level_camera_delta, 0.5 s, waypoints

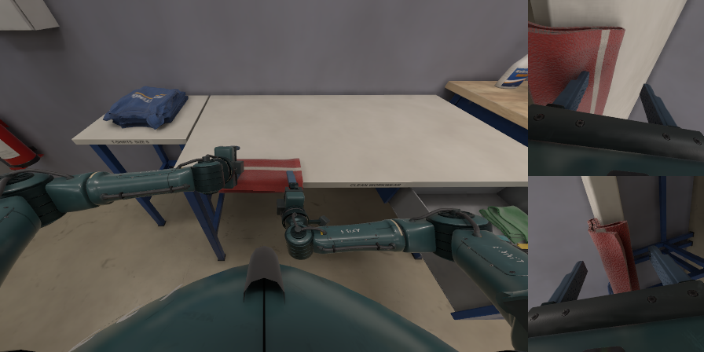R 81 439 378, 0 22 98, -1 98 -22, 91. L -90 380 436, 14 53 84, 0 -85 53, 76. Base. Head 0 46. Camera 1257, 0 72 70, 100 0 0

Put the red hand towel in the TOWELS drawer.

R501497512500499500477 L500501500500500500501 B500500500 E500500
